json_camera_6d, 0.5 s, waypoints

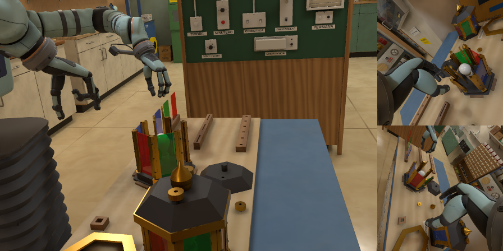R -213 -32 707, 8 93 35, 82 -26 51, 40, tips 13 3 104, 13 75 105, 5 37 62. L -90 -94 1032, 6 97 25, -74 -13 66, 19, tips 13 -24 104, 18 -55 105, 3 -56 105. Base. Camera 491, -8 -93 -35
{"right": {"position": [-0.213, -0.032, 0.707], "rotation": [-0.568, -0.249, 0.784, 0.819, -0.264, 0.510], "gripper": 0.040, "thumb": [0.013, 0.003, 0.104], "index": [0.013, 0.075, 0.105], "middle": [0.005, 0.037, 0.062]}, "left": {"position": [-0.090, -0.094, 1.032], "rotation": [-0.668, 0.226, -0.709, -0.742, -0.126, 0.658], "gripper": 0.019, "thumb": [0.013, -0.024, 0.104], "index": [0.018, -0.055, 0.105], "middle": [0.003, -0.056, 0.105]}, "base": [0.000, 0.000, 0.000]}

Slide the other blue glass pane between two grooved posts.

{"right": {"position": [-0.213, -0.032, 0.707], "rotation": [-0.568, -0.248, 0.785, 0.819, -0.263, 0.510], "gripper": 0.040, "thumb": [0.013, 0.003, 0.105], "index": [0.013, 0.075, 0.105], "middle": [0.005, 0.037, 0.062]}, "left": {"position": [-0.102, -0.074, 1.152], "rotation": [-0.261, 0.353, -0.898, -0.957, 0.028, 0.289], "gripper": 0.019, "thumb": [0.013, -0.023, 0.104], "index": [0.018, -0.055, 0.105], "middle": [0.003, -0.056, 0.105]}, "base": [0.000, 0.000, 0.000]}
